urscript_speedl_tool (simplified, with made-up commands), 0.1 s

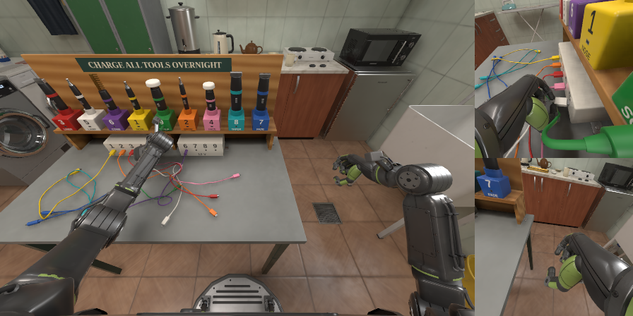R 338 441 347, -42 89 17, 28 -5 96, 17, tips 17 25 107, 17 69 107, 6 44 74, -10 40 66, -21 39 60. L -404 523 521, -14 86 49, 97 3 24, 1, tips 16 -36 105, 18 -61 110, 7 -45 62, -10 -43 56, -22 -42 51. Base. Head 0 46. Camera 557, 0 72 70, 100 0 0

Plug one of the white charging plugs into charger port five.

right: speedl(in_tool([0.000, 0.000, 0.000, 0.00, 0.00, 0.00]), a=5)
right: rq_move(209)
right: set_thumb([0.000, 0.000, 0.000])
right: set_index([0.000, 0.000, 0.000])
right: set_middle([0.000, 0.000, 0.000])
right: set_ring([0.000, 0.000, 0.000])
right: set_little([0.000, 0.000, 0.000])
left: speedl(in_tool([0.000, 0.008, 0.000, 0.00, 0.00, 0.00]), a=5)
left: rq_move(255)
left: set_thumb([0.000, 0.000, 0.000])
left: set_index([0.000, 0.000, 0.000])
left: set_middle([0.000, 0.000, 0.000])
left: set_ring([0.000, 0.000, 0.000])
left: set_little([0.000, 0.000, 0.000])
set_base([0.000, 0.000, 0.00])
set_head([0.00, 0.00])
